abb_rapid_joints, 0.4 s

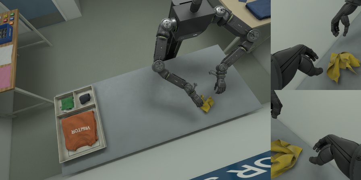R joints 63 28 -87 76 15 -24 74, 658 -40 119, 31 31 -90, 87 28 40, 24, tips 12 21 105, 18 58 106, 3 58 105, -11 58 102, -23 60 92. L joints 75 45 -107 103 -4 -42 97, 595 131 141, 42 -12 -90, -86 25 -43, 31, tips 12 -18 105, 17 -61 105, 4 -61 105, -11 -61 102, -23 -63 91. Torso joints 797. Base. Camera 805 -571 1187, -36 2 -93, 23 97 -7
T_ROB_R: MoveAbsJ [62.5,28.5,-87.4,76.3,14.7,-23.6,74.3], vmax, fine, tool0;
T_ROB_R: g_MoveTo 24.5;
T_ROB_R: Set_thumb [12.5,20.7,104.8];
T_ROB_R: Set_index [17.7,57.9,105.5];
T_ROB_R: Set_middle [3.0,57.7,105.2];
T_ROB_R: Set_ring [-10.6,58.2,102.0];
T_ROB_R: Set_little [-23.1,59.8,91.9];
T_ROB_L: MoveAbsJ [74.6,45.4,-107.0,102.9,-3.8,-42.0,96.6], vmax, fine, tool0;
T_ROB_L: g_MoveTo 30.6;
T_ROB_L: Set_thumb [12.3,-17.7,104.7];
T_ROB_L: Set_index [17.1,-61.0,105.5];
T_ROB_L: Set_middle [3.7,-61.0,104.7];
T_ROB_L: Set_ring [-10.6,-61.1,102.1];
T_ROB_L: Set_little [-22.7,-62.6,91.3];
Set_torso [797.2];
Set_base [0.0,0.0,0.0];

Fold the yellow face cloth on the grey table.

T_ROB_R: MoveAbsJ [70.2,33.9,-96.6,78.9,31.1,-16.2,71.1], vmax, fine, tool0;
T_ROB_R: g_MoveTo 24.4;
T_ROB_R: Set_thumb [12.7,20.8,104.9];
T_ROB_R: Set_index [18.4,58.6,105.5];
T_ROB_R: Set_middle [3.0,57.7,105.1];
T_ROB_R: Set_ring [-10.6,57.5,101.8];
T_ROB_R: Set_little [-22.8,59.3,92.0];
T_ROB_L: MoveAbsJ [66.6,33.1,-102.7,89.0,-12.7,-44.3,102.2], vmax, fine, tool0;
T_ROB_L: Set_thumb [12.5,-17.7,105.1];
T_ROB_L: Set_middle [4.0,-61.1,104.6];
T_ROB_L: Set_ring [-10.5,-61.0,101.7];
T_ROB_L: Set_little [-22.7,-62.7,91.2];
Set_base [0.1,0.0,0.0];
